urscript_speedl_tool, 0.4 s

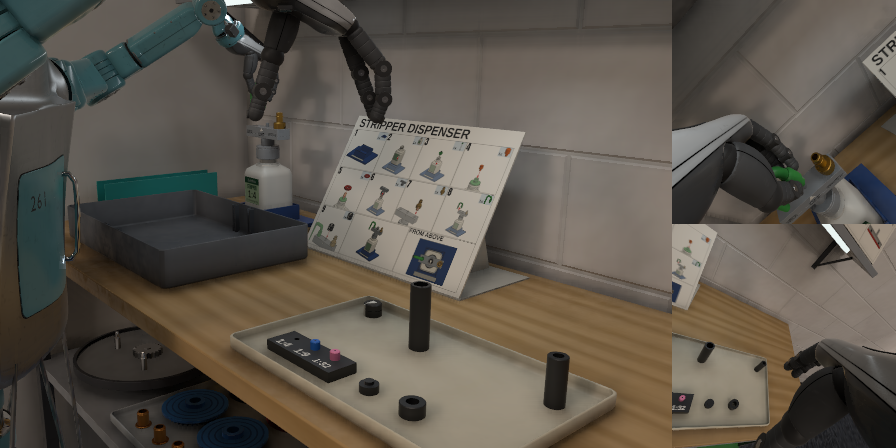R -19 47 681, 0 100 0, 99 0 11, 96, tips 15 -12 123, 21 106 124, 4 106 125. L -165 80 1566, 5 100 4, -78 7 -63, 10, tips 15 -32 124, 24 -58 125, 6 -58 125. Base. Camera 381, 0 23 97, 100 -1 0

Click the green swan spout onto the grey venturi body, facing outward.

speedl(in_tool([0.000, 0.000, 0.000, 0.00, 0.00, 0.00]), a=5) # right
rq_move(0) # right
set_thumb([0.000, 0.000, 0.000]) # right
set_index([0.000, 0.000, 0.000]) # right
set_middle([0.000, 0.000, 0.000]) # right
speedl(in_tool([-0.127, -0.040, 0.054, 0.02, -0.01, 0.01]), a=5) # left
rq_move(255) # left
set_thumb([0.000, 0.000, 0.000]) # left
set_index([0.000, 0.000, 0.000]) # left
set_middle([0.000, 0.000, 0.000]) # left
set_base([0.000, 0.000, 0.000])
